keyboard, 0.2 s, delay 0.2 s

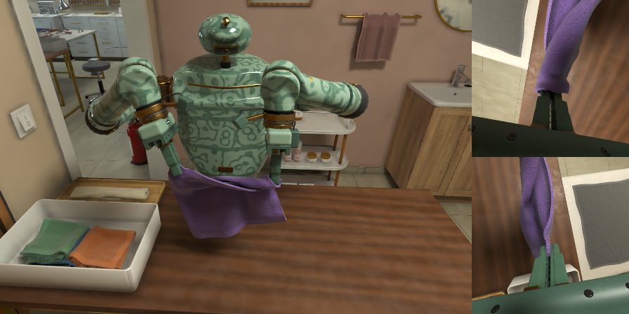R -134 380 582, 33 92 -21, -5 -21 -98, 3. L 87 396 570, -2 98 -21, 5 21 98, 4. Base. Camera 686, 0 51 86, 100 0 0

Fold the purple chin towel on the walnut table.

R> x1 L> x1
